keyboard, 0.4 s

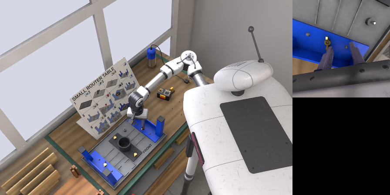R -95 1336 876, -1 100 0, -99 0 15, 41. Base. Camera 1392, -3 78 62, 100 4 0

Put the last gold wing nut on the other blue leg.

> d17 f1 s18 q21
